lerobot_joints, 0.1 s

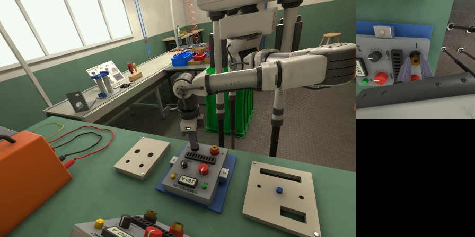R joints -50 98 89 128 83 86 -6, 608 -93 66, 0 0 -100, -95 -32 0, 21. Torso joints 630. Camera 1027 161 468, -70 -51 -50, -49 85 -17
{"j1.pos": -50.1, "j2.pos": 97.6, "j3.pos": 88.8, "j4.pos": 127.8, "j5.pos": 83.2, "j6.pos": 86.2, "j7.pos": -6.2, "grip.pos": 19, "t1.pos": 630.1}

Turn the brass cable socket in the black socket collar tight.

{"j1.pos": -50.4, "j2.pos": 96.4, "j3.pos": 88.3, "j4.pos": 127.9, "j5.pos": 83.9, "j6.pos": 87.3, "j7.pos": 22.8, "grip.pos": 0, "t1.pos": 630.1}
